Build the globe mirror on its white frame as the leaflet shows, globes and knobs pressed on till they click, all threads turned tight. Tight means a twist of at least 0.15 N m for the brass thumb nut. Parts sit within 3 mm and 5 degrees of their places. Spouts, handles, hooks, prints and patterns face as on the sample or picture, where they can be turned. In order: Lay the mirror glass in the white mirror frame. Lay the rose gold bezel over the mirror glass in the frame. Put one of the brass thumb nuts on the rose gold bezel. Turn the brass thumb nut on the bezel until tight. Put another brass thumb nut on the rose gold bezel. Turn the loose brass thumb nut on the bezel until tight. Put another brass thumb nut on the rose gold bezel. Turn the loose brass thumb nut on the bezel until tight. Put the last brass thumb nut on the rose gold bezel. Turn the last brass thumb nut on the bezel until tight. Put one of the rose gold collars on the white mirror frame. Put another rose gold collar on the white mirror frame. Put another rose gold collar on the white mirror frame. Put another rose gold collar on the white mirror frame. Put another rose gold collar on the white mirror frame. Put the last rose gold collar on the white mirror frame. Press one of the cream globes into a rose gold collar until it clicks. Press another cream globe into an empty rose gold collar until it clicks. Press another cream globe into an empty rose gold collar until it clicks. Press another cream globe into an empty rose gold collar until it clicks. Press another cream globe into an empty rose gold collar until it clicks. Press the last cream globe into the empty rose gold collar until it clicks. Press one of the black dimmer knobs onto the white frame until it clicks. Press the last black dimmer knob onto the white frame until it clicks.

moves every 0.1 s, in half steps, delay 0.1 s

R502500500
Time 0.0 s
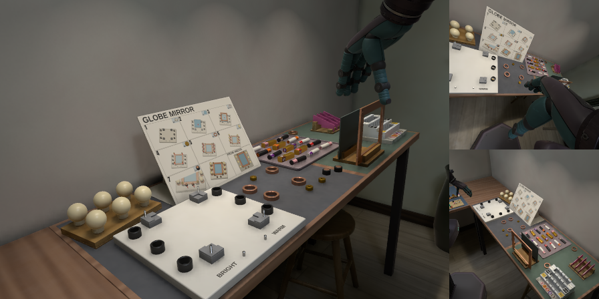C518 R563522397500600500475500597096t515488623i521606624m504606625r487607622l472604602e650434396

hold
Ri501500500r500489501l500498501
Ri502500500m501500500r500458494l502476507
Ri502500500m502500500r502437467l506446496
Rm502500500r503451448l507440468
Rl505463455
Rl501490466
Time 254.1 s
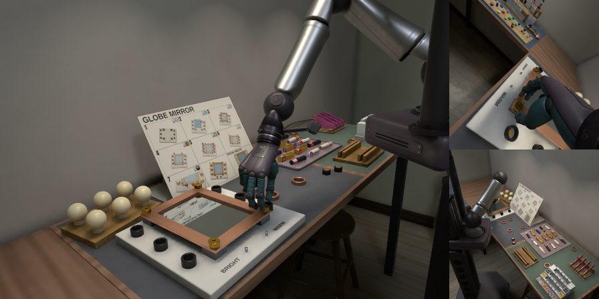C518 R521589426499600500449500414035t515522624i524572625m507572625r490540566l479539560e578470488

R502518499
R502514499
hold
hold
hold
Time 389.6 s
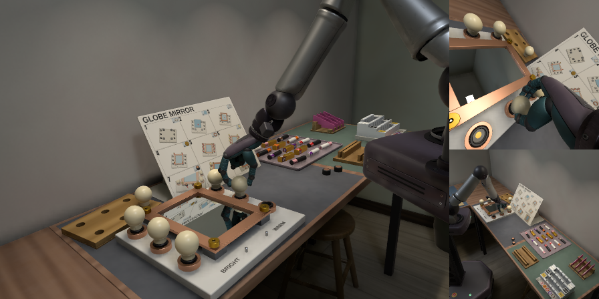C518 R508587454500600500402500519037t515520624i524571625m506572625r490542556l478542551e583461453

hold
hold
R502496500t503534489i498481495m499482494
R502498500t501512498i499493499m500494498
Rt500499500i500501500m500501500
Rt500497500i500503500m500503500
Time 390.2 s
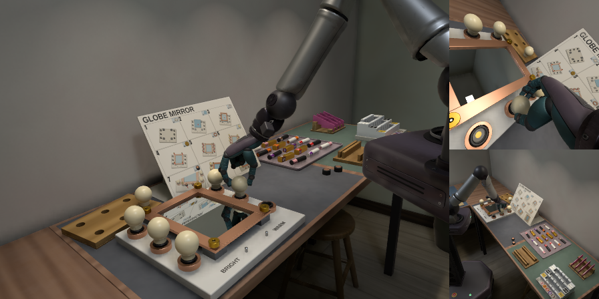C518 R508587454500600500402500519040t515518624i524573626m506573625r490542556l478542551e583461454

Rt500496500i500505500m500505500
R500494498t500490500i499511500m500511500r500500503l501498502
R496472493t500493500i500509500m500507500r500499504l500499503
R483446485500502500500t500497500i500504500r500500505l501498506
R457438468500504500500r500500504l500499504
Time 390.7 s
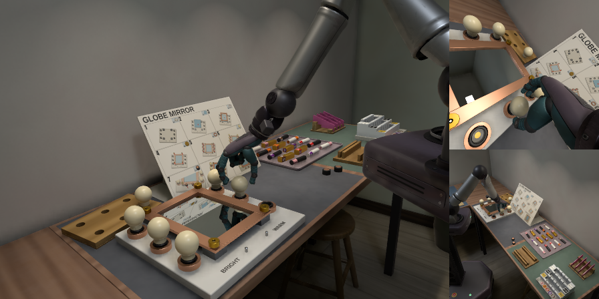C518 R507583454500600500402500519059t515510624i524584626m506583625r490542560l478540554e583458451

R426442452500508500500i500499500r500500503
R397460443500508500500r500500502l500500502
R380474446500510500500r500500502
R370486460502510500500l500500502
R364492474502510500500r500499501
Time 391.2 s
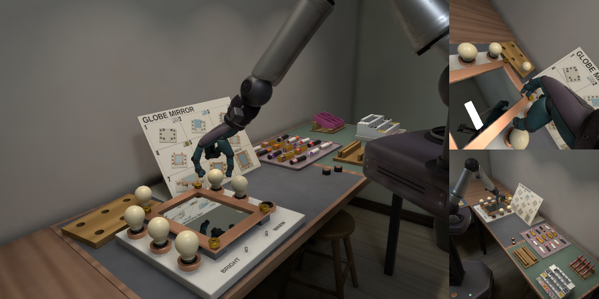C518 R486576445501600499403501525057t515510624i524583626m506583625r490542564l478540558e567455427

R363496488501508502500r500499501
R361496502501508502500
R365498519501508502500r500499501e411586430
R369502535502508500500e414598449
R376512549502508500500e420612475
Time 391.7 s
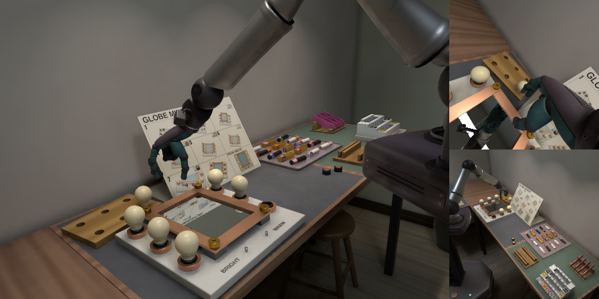C518 R455576447500600500405501532057t515510624i524583626m506583625r490540566l478540559e547469410

R388522558501508502500
R417542551500508502500
R445556538
R474548522
hold
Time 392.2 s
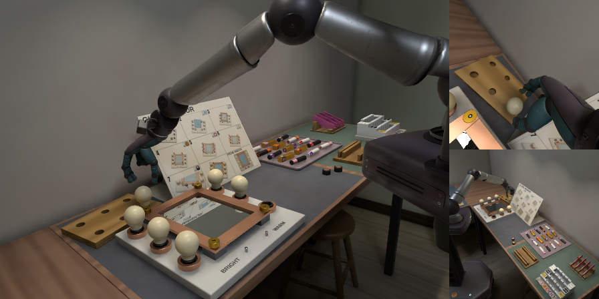C518 R440585456501600499407501536057t515510624i524583626m506583625r490540566l478540559e536490412

R499508504
hold
hold
R502498499
R502506499
R503522497
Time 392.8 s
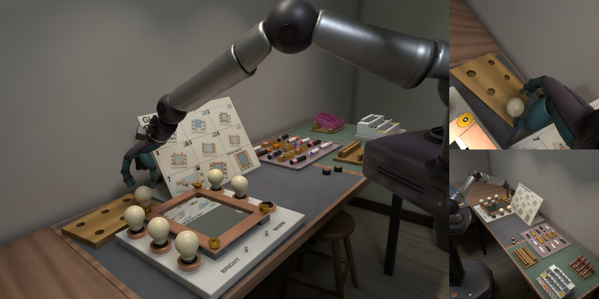C518 R440585456500600500407500536057t515510624i524583626m506583625r490540566l478540559e536491413

R503536497
R502538499
R504528499502500500500
R502514499
hold
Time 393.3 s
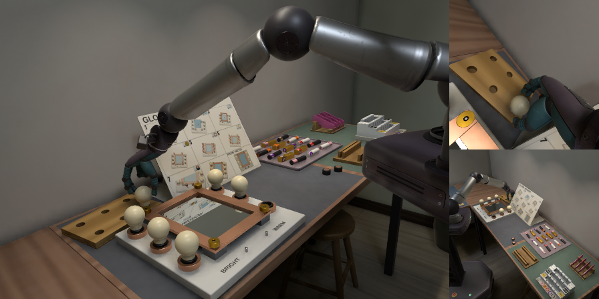C518 R440592456500600500407500536057t515510624i524583626m506583625r490540566l478540559e535495413

hold
hold
R503498497t500506501i500495500m500495500
hold
Rt500505500i500495500m500495500
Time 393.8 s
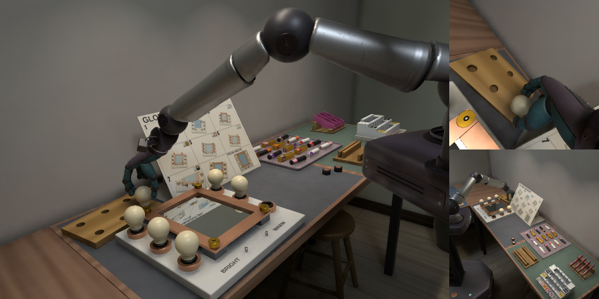C518 R440592456500600500407500536050t515515625i524579626m506579626r490540566l478540559e535495413

R503498497t500504500i500495500m500495500
Rt500504500i500495500m500495500
Rt500504500i500494500m500495500
Rt500501500i500499500m500499500
Rt500509498i499497499m500496498r500500499l501500500
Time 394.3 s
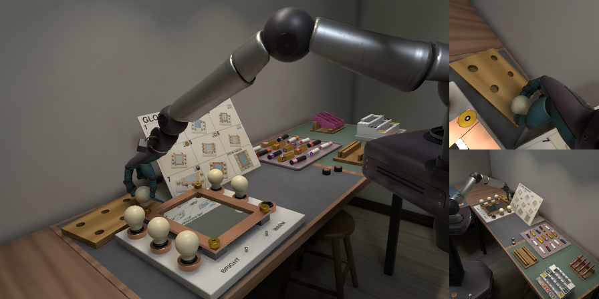C518 R440592455500600500407500536042t515517625i524574626m506574626r490540566l478540559e535495413

Rt501517496i499493498m500493497r500500497l501500498
R504496499t501521495i499490498m500490497
R504488499r500500497l501500497
R502476499t501520496i499489498m500489497r500500497
R502462499r500500497l500500498
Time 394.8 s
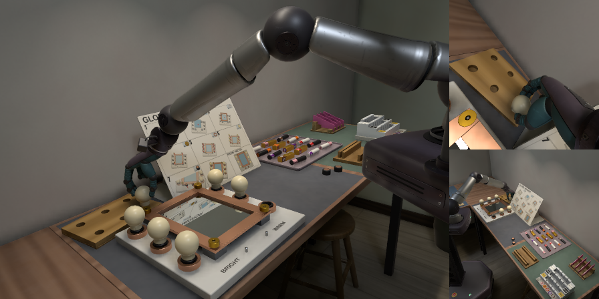C518 R440590455500600500407500536039t515519624i524573625m507574625r490540561l479540556e535494413

R503450497r500500497l500500498
R512436493
R525428482500498500500r500501497l500501498
R553430462500496500500
R579444440500494500500
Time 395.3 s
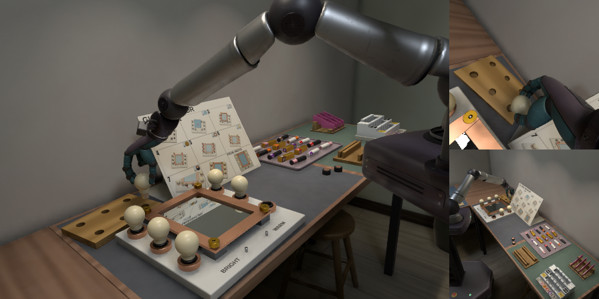C518 R445578452500600500406500535039t515519624i524573625m507574625r490541558l479541553e539483410

R603462427500492500500r499501499l500501498
R616476425500492500500
R628486434500492498500
R634492444499492498500r500501499
R639496455499492498500
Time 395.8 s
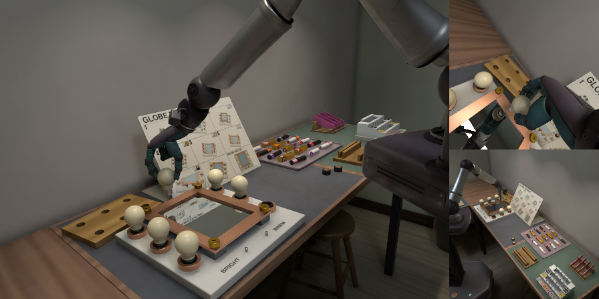C518 R467574439499600500405499530039t515519624i524573625m507574625r490542557l478542551e554461409

R641498464499492498500
R643498473500492498500
R645500481500492500500
R644502494500492500500
R644504504500492500500
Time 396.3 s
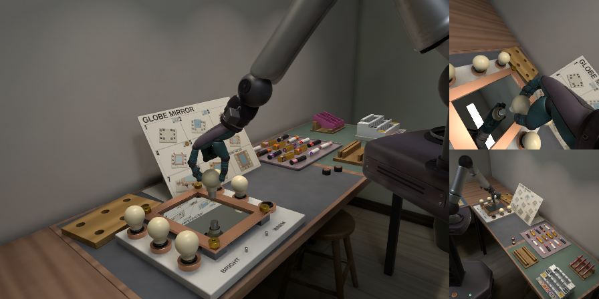C518 R496574434500600500403500525039t515519624i524573625m507574625r490542556l478542551e573449423

R640508517500492500500e601484596
R634512526498492500500
R615524527498492500500
R591534523
R556530514
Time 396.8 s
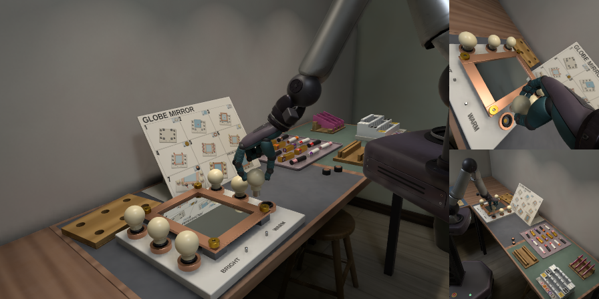C518 R523579439500600500402500519039t515519624i524573625m507574625r490542556l478542551e591449442

Rt503521495r500501500
hold
hold
hold
hold
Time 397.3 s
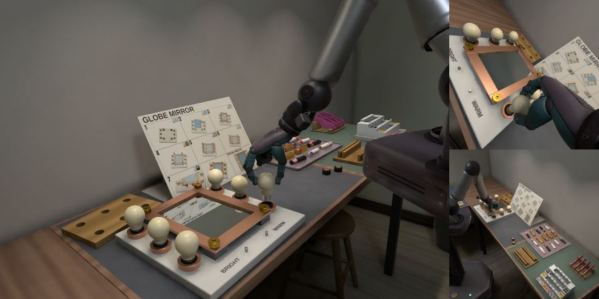C518 R525580440500600500402500519039t517519624i524573625m507573625r490543556l478542551e592450445

hold
R502498499t501520496m499490498
hold
hold
R505504497
R505510495
